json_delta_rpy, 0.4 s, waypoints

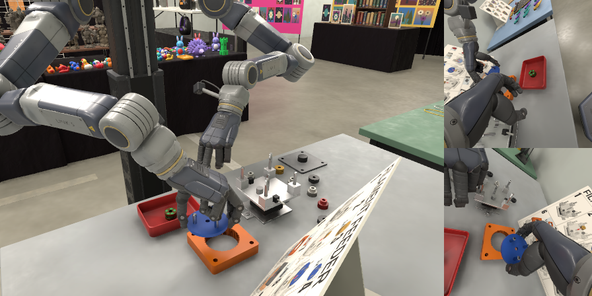R 543 -110 93, 0 0 -100, 45 89 0, 68, tips 15 5 124, 24 90 126, 6 88 125, -10 43 55, -22 42 51. L 383 2 92, 1 -1 -100, -50 87 -1, 35, tips 15 -22 124, 24 -72 125, 7 -72 125, -10 -40 66, -22 -39 59. Base. Camera 955 -346 472, -75 49 -44, 55 84 0

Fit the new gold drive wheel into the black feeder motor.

{"right": {"position": {"x": 0.0, "y": 0.2, "z": 0.5}, "rotation": {"roll": -0.1, "pitch": 0.0, "yaw": 0.0}, "grip": 0.57, "thumb": {"thumb_x": 0.9, "thumb_y": 18.1, "thumb_z": -1.0}, "index": {"index_x": -1.0, "index_y": -9.5, "index_z": -0.5}, "middle": {"middle_x": -0.4, "middle_y": -9.5, "middle_z": -1.2}, "ring": {"ring_x": -0.2, "ring_y": -0.2, "ring_z": 0.1}, "little": {"little_x": 0.5, "little_y": -0.4, "little_z": 0.4}}, "left": {"position": {"x": -10.4, "y": 150.9, "z": -7.6}, "rotation": {"roll": 0.6, "pitch": 0.6, "yaw": 14.9}, "grip": 0.37, "thumb": {"thumb_x": 0.1, "thumb_y": 0.2, "thumb_z": 0.0}, "index": {"index_x": 0.0, "index_y": -0.1, "index_z": 0.0}, "middle": {"middle_x": 0.0, "middle_y": -0.1, "middle_z": 0.0}, "ring": {"ring_x": 0.0, "ring_y": -0.1, "ring_z": -0.4}, "little": {"little_x": 0.3, "little_y": 0.0, "little_z": 0.0}}, "base": {"forward": -0.1, "left": 0.1, "turn_left": 0.0}}
